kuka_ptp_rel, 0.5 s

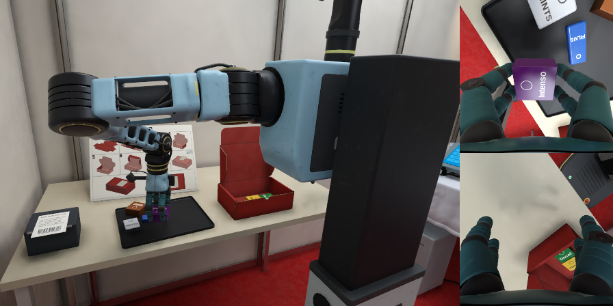R joints 61 71 -80 127 -108 82 102, 364 -250 906, 0 0 -100, -71 71 0, 112, tips 18 -66 131, 19 66 131, -19 66 131, -19 -66 131. L joints 76 84 -106 121 -108 66 20, 348 343 856, 0 0 -100, 93 -37 0, 48, tips 19 30 131, 19 -34 131, -19 -34 131, -19 31 131. Torso joints 742. Base. Camera -403 460 1273, 87 -40 -28, -41 -91 4

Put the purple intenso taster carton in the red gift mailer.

R: PTP_REL {A1 0.10, A2 0.10, A3 0.09, A4 0.19, A5 0.12, A6 0.14, A7 0.06}
R: GRIP(111.6)
L: PTP_REL {A1 4.77, A2 -22.02, A3 -2.29, A4 4.35, A5 -1.14, A6 5.45, A7 38.65}
L: GRIP(33.9)
SET_torso({t1 -1.1})
